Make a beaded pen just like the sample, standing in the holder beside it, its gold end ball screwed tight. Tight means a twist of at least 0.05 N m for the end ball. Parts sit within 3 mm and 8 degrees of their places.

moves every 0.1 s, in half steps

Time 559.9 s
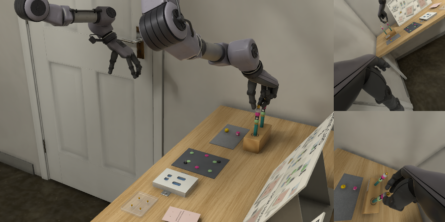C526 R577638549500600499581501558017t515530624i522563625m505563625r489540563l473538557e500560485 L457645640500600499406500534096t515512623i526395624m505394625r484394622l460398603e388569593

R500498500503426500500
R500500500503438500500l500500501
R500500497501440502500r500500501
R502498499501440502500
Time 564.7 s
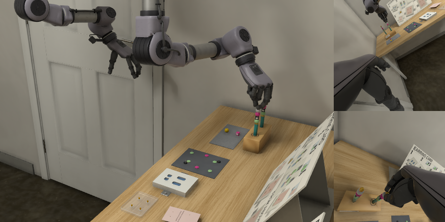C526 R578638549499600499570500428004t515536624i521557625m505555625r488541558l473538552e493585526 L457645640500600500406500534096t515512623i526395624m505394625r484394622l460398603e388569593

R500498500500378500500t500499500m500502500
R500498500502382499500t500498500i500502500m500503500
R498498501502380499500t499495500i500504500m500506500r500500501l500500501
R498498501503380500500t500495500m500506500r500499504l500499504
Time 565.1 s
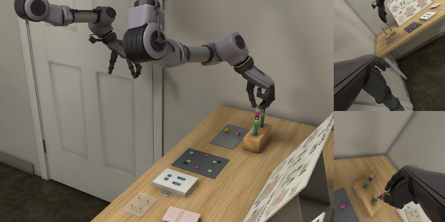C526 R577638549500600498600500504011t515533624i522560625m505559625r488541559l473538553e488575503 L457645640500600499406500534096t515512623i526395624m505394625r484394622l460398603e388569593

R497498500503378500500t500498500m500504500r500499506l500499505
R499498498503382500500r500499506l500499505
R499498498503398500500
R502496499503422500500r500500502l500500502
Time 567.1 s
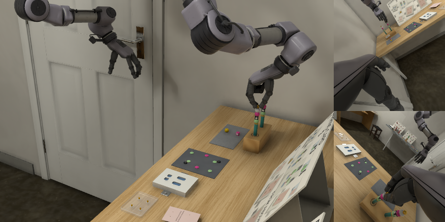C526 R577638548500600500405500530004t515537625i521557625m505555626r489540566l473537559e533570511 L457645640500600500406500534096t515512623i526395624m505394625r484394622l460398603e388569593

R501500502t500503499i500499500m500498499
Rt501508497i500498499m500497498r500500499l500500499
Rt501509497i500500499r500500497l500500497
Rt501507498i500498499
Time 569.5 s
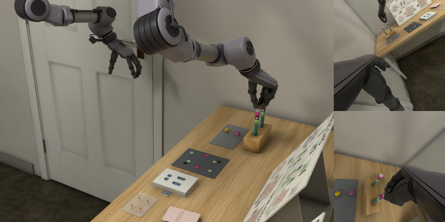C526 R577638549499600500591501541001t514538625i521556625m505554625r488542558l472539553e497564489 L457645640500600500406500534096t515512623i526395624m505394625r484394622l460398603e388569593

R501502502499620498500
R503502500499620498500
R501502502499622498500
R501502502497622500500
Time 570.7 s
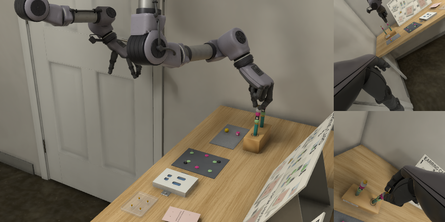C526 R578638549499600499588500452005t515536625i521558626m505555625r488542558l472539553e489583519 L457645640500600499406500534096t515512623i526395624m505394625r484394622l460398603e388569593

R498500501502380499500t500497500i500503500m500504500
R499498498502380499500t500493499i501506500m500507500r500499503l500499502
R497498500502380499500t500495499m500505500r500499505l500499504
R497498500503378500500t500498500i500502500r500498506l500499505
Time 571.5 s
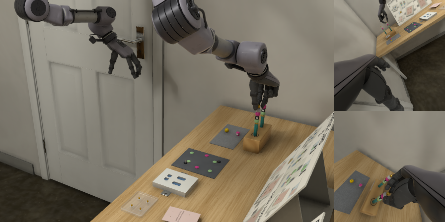C526 R577638549500600499557500582015t515532625i522562626m505562625r489540565l473537559e508554481 L457645640500600500406500534096t515512623i526395624m505394625r484394622l460398603e388569593

R502500499501440502500
R502498499501442502500
R502498499501442502500
R500498500500440500500
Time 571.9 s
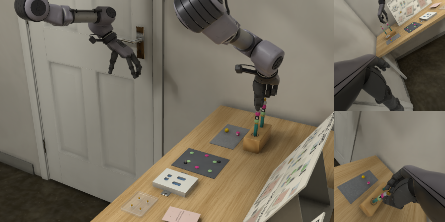C526 R577638548500600499525501597015t515532625i522562626m505562625r489540566l473537559e521547480 L457645640500600500406500534096t515512623i526395624m505394625r484394622l460398603e388569593

R501498502500434500500
R502498499500414503500
R502498499500394503500
R502496503501380502500
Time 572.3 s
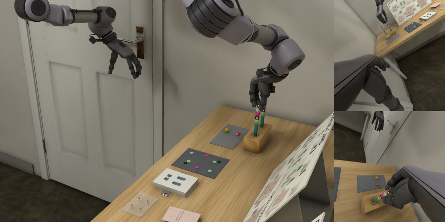C526 R577638548501600500459501591015t515532625i522562626m505562625r489540566l473537559e529552487 L457645640500600500406500534096t515512623i526395624m505394625r484394622l460398603e388569593

R500498503501378502500t500504500i500497500m500498500
R501500502500378503500t500507500i499494500m500495500
R503500500497390502500m500495500
R501498502497428502500t500507500i499494500m500495500
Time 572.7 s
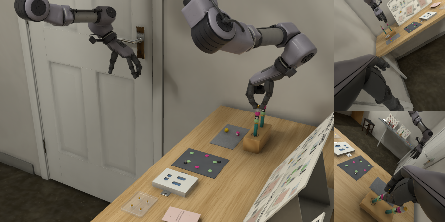C526 R578638549500600501406500535005t515537625i521557626m505558626r489540566l473537559e533568508 L457645640500600500406500534096t515512623i526395624m505394625r484394622l460398603e388569593

Rt500502500i499494500m500499500
Rt500505498i500498499m500498499
Rt501509497i500498499m500496498r500500499l500500499
R500500503m500495498r500500497l500500497
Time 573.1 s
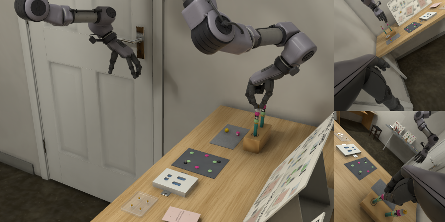C526 R578638548500600500405500530002t515539625i521554625m505558626r489540565l473538559e533570511 L457645640500600500406500534096t515512623i526395624m505394625r484394622l460398603e388569593

Rt500507498i500499499m500496498
Rt500506498i500498499r500500497
R500500500500502500500m500495498r500500497l500501498
R500500500500536500500
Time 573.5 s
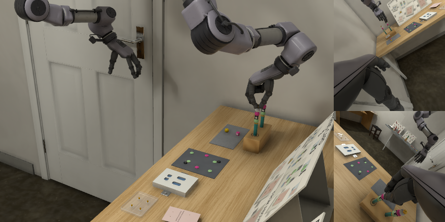C526 R578638549500600500405500533002t515539625i521554625m505558626r489540561l473538556e533570512 L457645640500600500406500534096t515512623i526395624m505394625r484394622l460398603e388569593

R500500500500582500500
R498500497500612500500
R497498500502620499500t500507498r500501499l500501499
R498498501502618499500m500494497r500501498l500501498
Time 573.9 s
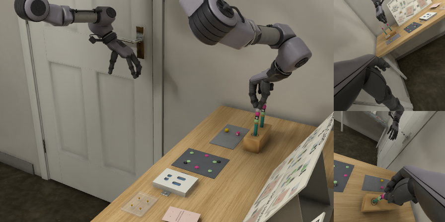C526 R577638548500600498444501583001t515539625i521554625m505558626r489541560l473539555e530558493 L457645640500600499406500534096t515512623i526395624m505394625r484394622l460398603e388569593

R500500500502620499500t500508497
R498500501503600498500r500501498
R498500504503578498500l500500499
R498498504503566498500m500495498
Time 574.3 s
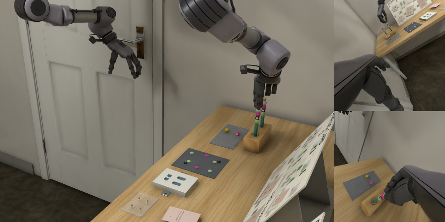C526 R577638548499600498512502599001t515540624i521554625m505558626r488542558l472539553e524547481 L457645640500600499406500534096t515512623i526395624m505394625r484394622l460398603e388569593

R500498503503560498500
R500500503502560499500
R501500504502558499500
R500500503502560499500t501507498m500494497
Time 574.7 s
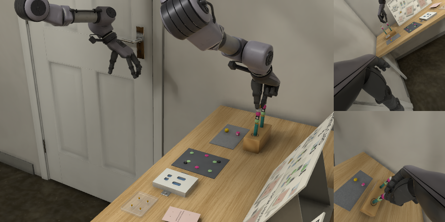C526 R577638549499600500551501586001t514540624i521554625m505558626r488542558l472539552e513551480 L457645640500600500406500534096t515512623i526395624m505394625r484394622l460398603e388569593

R500500500500562497500
R501500502499578498500
R502500503499600498500
R501500504499616498500
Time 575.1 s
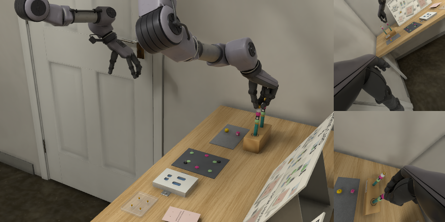C526 R577638549499600500593501538001t515539624i521554625m505558625r488542558l472539552e498563487 L457645640500600500406500534096t515512623i526395624m505394625r484394622l460398603e388569593

R501500502499622498500
R503500500499622498500
R503500500499622498500
R501500502497620500500
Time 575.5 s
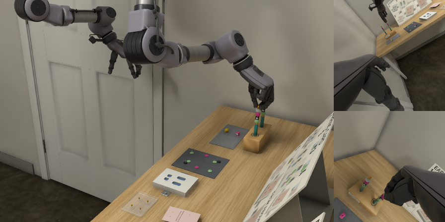C526 R578638549499600501594501465001t515539624i521554625m505558625r488542558l472539552e488579510 L457645640500600500406500534096t515512623i526395624m505394625r484394622l460398603e388569593

R501500502497620500500
R503500500497622500500
R502498499496616501500t500507498m500495498
R500498500497544502500t500503499i500499500m500498499
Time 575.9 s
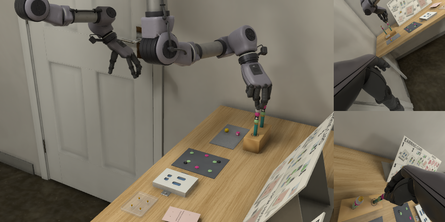C526 R578638549501600501538501408001t515539624i521554625m505558625r488542558l472539552e497586531 L457645640500600500406500534096t515512623i526395624m505394625r484394622l460398603e388569593

R498498501498456501500t500499500i500501500m500501500
R493502498498398501500
R496500498497382500500t500499500i500501500m500501500
R500498500500380500500t500499500i500501500m500501500
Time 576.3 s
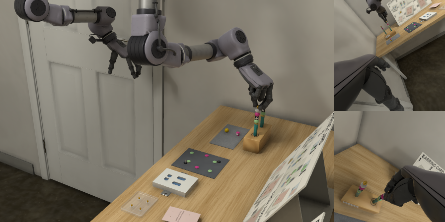C526 R578638549500600499584500446005t515537625i521555625m505559626r488542558l472539552e489584521 L457645640500600500406500534096t515512623i526395624m505394625r484394622l460398603e388569593

R500498500500380500500t500498500i500503500m500502500
R499500498502382499500t500493500i501506500m500505500r500499502l500499501
R497500500503380500500t500495500m500504500r500499505l500499504
R497498500503378500500i500504500m500502500r500499505l500499505
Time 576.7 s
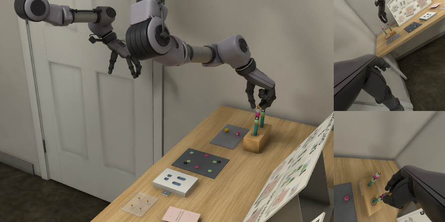C526 R577638549499600499599501517014t515533625i522560625m505563626r488541560l473539554e491571496 L457645640500600499406500534096t515512623i526395624m505394625r484394622l460398603e388569593

R499496498503382500500m500499500r500499505l500499505
R502498499503402500500r500499504
R502498499503424500500
R500498500503434500500l500500501
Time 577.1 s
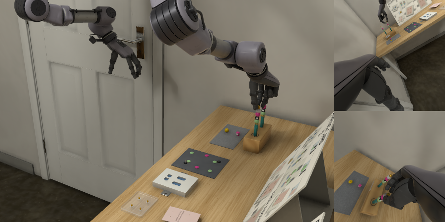C526 R577638549500600499560500580015t515532625i522562625m505562626r489540566l473538559e507555482 L457645640500600500406500534096t515512623i526395624m505394625r484394622l460398603e388569593

R502498499501440502500
R503500498500440500500
R502500499500440500500
R499500498500440503500
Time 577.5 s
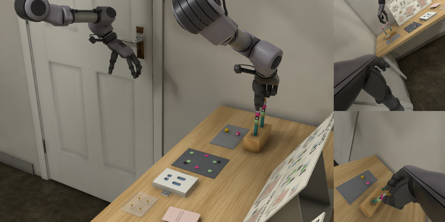C526 R577638549501600499522500597015t515532625i522562625m505562626r489540566l473538559e520548480 L457645640500600500406500534096t515512623i526395624m505394625r484394622l460398603e388569593

R500498500500438503500
R502498499500422503500
R502498499501400502500
R501496502501384502500
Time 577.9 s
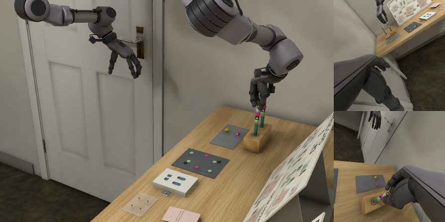C526 R577638548501600499473501596015t515532625i522562625m505562626r489540566l473538559e528551486 L457645640500600500406500534096t515512623i526395624m505394625r484394622l460398603e388569593

R501498502501380502500t500502500m500498500
R501498502500378503500t500506500i500496501m500495500
R501498502497382502500m500494500
R501498502497416502500t500506500i500495500m500494500
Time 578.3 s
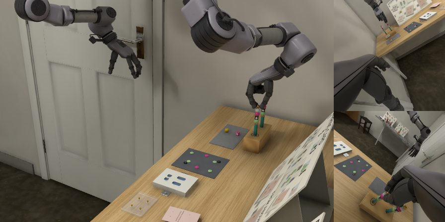C526 R578638549501600501408500538006t515537625i521559626m505557626r489540566l473538559e532567506 L457645640500600500406500534096t515512623i526395624m505394625r484394622l460398603e388569593

Rt500506499i499493499m500494499
Rt500501499i499493499m500494499
R502500499498498501500t500505498i500497499m500498499
R500500503t501510497i500497498m500498498r500500497l500500498
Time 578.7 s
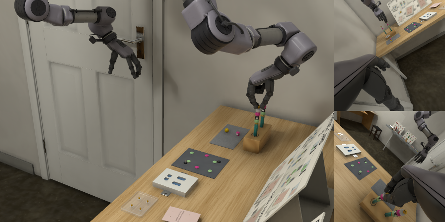C526 R578638548500600500405500530003t515536625i521555626m505554626r489540566l473538559e533570512 L457645640500600500406500534096t515512623i526395624m505394625r484394622l460398603e388569593

hold
Ri500496498m500497498r500500497l500500497
Rt501506498i500495499r500500497
Rt500505499i500496499l500500498
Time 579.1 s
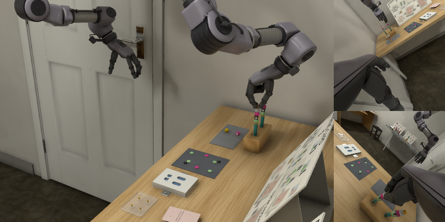C526 R578638549500600500405500530002t515539624i521556625m505555625r489540562l473538556e533570512 L457645640500600500406500534096t515512623i526395624m505394625r484394622l460398603e388569593

R500500500500526500500m500497499r500501498l500501498
R499500498499570498500
R499500496499606498500t501507498r500501499
R499500498502616499500t502508497m500496498r500501499l500501499
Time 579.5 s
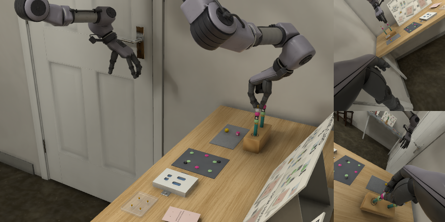C526 R578638548500600498424501565002t514538625i521555625m505555626r488541560l473539554e532563501 L457645640500600499406500534096t515512623i526395624m505394625r484394622l460398603e388569593

R498500501503622500500r500501498
R498500501503622500500t502509497i500496499l500501498
R498500501503610498500
R498500501503584498500t501508498r500500499
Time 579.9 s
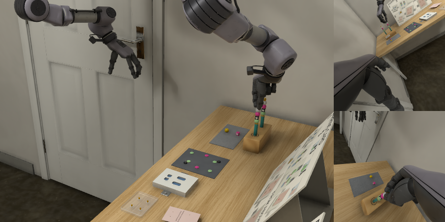C526 R577638549500600498502502600002t515539624i521556626m505555625r488542558l472540552e526548483 L457645640500600499406500534096t515512623i526395624m505394625r484394622l460398603e388569593

R500500503503568498500
R500500503502560499500
R497500502502560499500
R497500502502560499500
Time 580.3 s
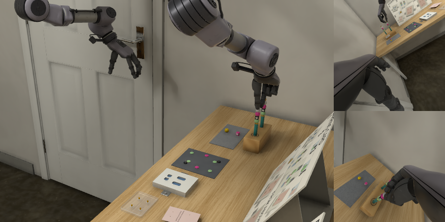C526 R577638549499600499539501592002t514538625i521555626m505555625r488542558l472540552e517549480 L457645640500600500406500534096t515512623i526395624m505394625r484394622l460398603e388569593

R500500503500560497500
R501500502500560497500
R501500502500572497500
R501500502499594498500
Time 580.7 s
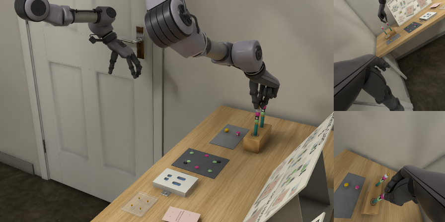C526 R577638549499600500575501566001t514539625i521555626m505555625r488542558l472540552e504558483 L457645640500600500406500534096t515512623i526395624m505394625r484394622l460398603e388569593

R500502503499612498500
R502500503500622497500
R503500500499622498500
R503500500499622498500
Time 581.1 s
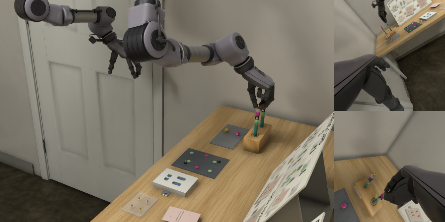C526 R578638549499600501598501482001t514539625i521555626m505555625r488542558l472540552e489574502 L457645640500600500406500534096t515512623i526395624m505394625r484394622l460398603e388569593

R501500502497622500500
R501500502497620500500
R503500500497618500500t502509497
R502500499498618501500
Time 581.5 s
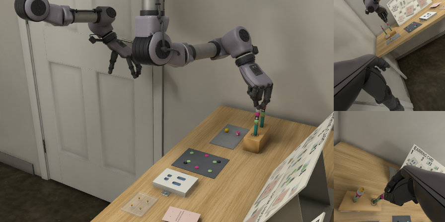C526 R578638549500600501561501421001t514539625i521555626m505555625r488542558l472540552e492585526 L457645640500600500406500534096t515512623i526395624m505394625r484394622l460398603e388569593

R500500500498572501500t501504498i500498499m500498499
R500500500497480502500t500499500i500499500m500499500
R496502498496412501500i500501500m500501500
R496500498497384500500
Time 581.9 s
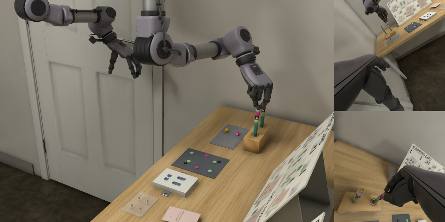C526 R578638549500600499566500425004t515537625i521556626m505555625r488542558l472540552e493586527 L457645640500600500406500534096t515512623i526395624m505394625r484394622l460398603e388569593

R498500501500380500500t500499500i500501500m500502500
R500500500500378500500i500501500m500502500
R499498498502378499500t500495500i500505500m500506500
R497498500503382500500t500494499i501506499m500507500r500499504l500499503
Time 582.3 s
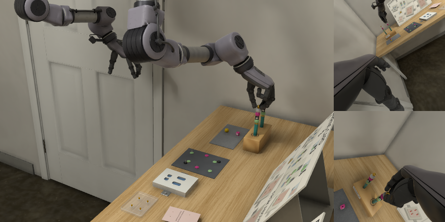C526 R577638549500600499600500500010t515534625i522559626m505560625r488542558l472540552e488576504 L457645640500600499406500534096t515512623i526395624m505394625r484394622l460398603e388569593

R497498500503380500500t500496499i500504499m500504500r500499505l500499504
R500498500503382500500r500498506l500499505
R499498498503394500500r500499505l500499504
R502496499503414500500l500499503
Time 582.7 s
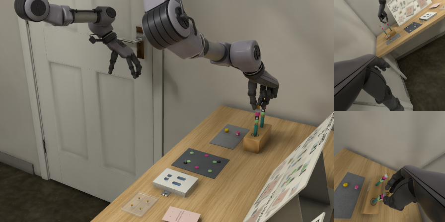C526 R577638549500600499571501570016t515531624i522562625m505562625r489540565l473538558e502559484 L457645640500600499406500534096t515512623i526395624m505394625r484394622l460398603e388569593

R500498500503432500500
R502500499501440502500r500500501
R502500499500440503500
R502498499500440500500
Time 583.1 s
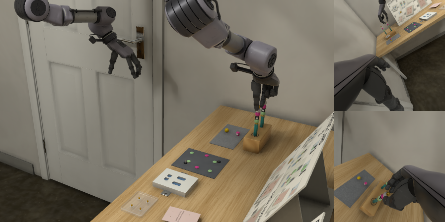C526 R577638549500600499535501594016t515531624i522562625m505562625r489540566l473538559e516550480 L457645640500600500406500534096t515512623i526395624m505394625r484394622l460398603e388569593

R502498499500440500500
R500498500501440502500
R501498502500428503500
R503498500500404503500
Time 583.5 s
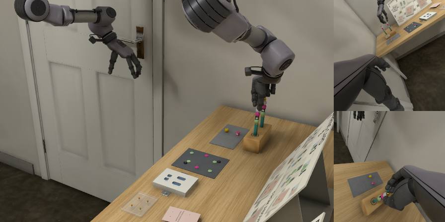C526 R577638548501600499489501599016t515531624i522562625m505562625r489540566l473538559e526548482 L457645640500600500406500534096t515512623i526395624m505394625r484394622l460398603e388569593

R501498502501388502500
R501496502501382502500
R500498500500378503500t500502500i500498500m500497500
R501498502497378502500t500503500i500497500m500495500
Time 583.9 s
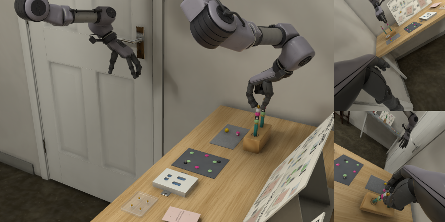C526 R577638548501600501420500559014t515532624i522561625m505561625r489540566l473538559e531562499 L457645640500600500406500534096t515512623i526395624m505394625r484394622l460398603e388569593

R502498503497406502500i500497500
R501498502497448502500t500503500i500496500m500495500
Rt500503500i500496500m500495500
R500498497498498501500i500496500m500495500
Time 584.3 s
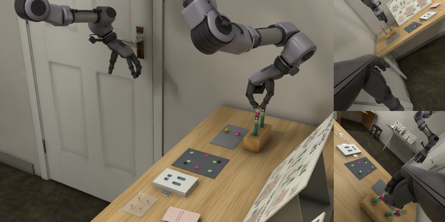C526 R578638548500600500405500530005t515535624i521557625m505555625r489540566l473538559e533570511 L457645640500600500406500534096t515512623i526395624m505394625r484394622l460398603e388569593

Rt500503500i500496500m500495500
Rt500499500i500496500m500500499
Ri500496500m500501499
Rt501503499i500499500m500497499
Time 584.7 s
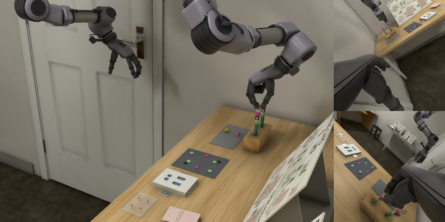C526 R578638548500600500405500530004t515534624i521553626m505554625r489540566l473538559e533570511 L457645640500600500406500534096t515512623i526395624m505394625r484394622l460398603e388569593

Rt501507498i500500499m500496499r500500498l500500498
Rr500500497
Rt500505499m500498499l500500497
Ri500498499r500500497
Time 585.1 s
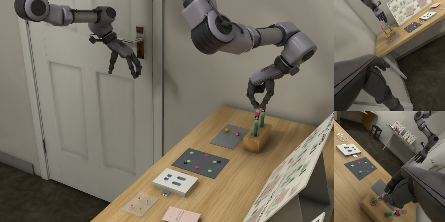C526 R578638548500600500405500530002t515536624i521555625m505552625r489540563l473538557e533570511 L457645640500600500406500534096t515512623i526395624m505394625r484394622l460398603e388569593

R500500500500504500500l500501498
R498502501500542500500m500497499r500501498
R497502500500586500500r500501498l500501498
R498500497500612500500t500505499
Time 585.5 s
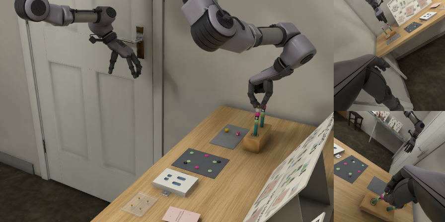C526 R577638548500600499423501563002t515536624i521554625m505552625r489541561l473539554e532565504 L457645640500600499406500534096t515512623i526395624m505394625r484394622l460398603e388569593

R499500498502618499500t501506499i500498500r500501498
R498502501502622499500t501507498i500497499m500496498r500501498l500500499
R497502500502618499500r500501498
R498502501504598499500i500496499l500501499
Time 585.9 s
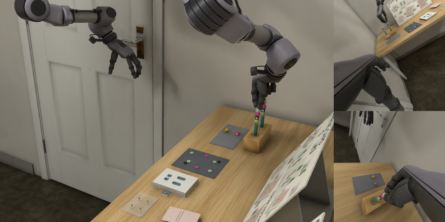C526 R577638548500600498494502600001t515537624i521554625m505552625r488542558l473539553e527550484 L457645640500600499406500534096t515512623i526395624m505394625r484394622l460398603e388569593

R497500502504576499500
R500500503502562499500
R498502501502560499500
R498502501502560499500
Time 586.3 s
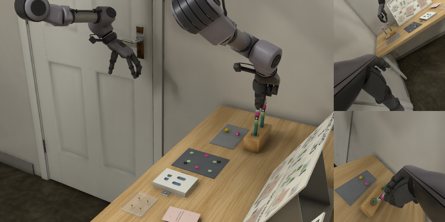C526 R577638549499600500538501592001t515537624i521554625m505552625r488542558l472540553e519548480 L457645640500600500406500534096t515512623i526395624m505394625r484394622l460398603e388569593

R497500502502560499500
R498500501500560497500
R500502503500564497500
R500502503499582498500
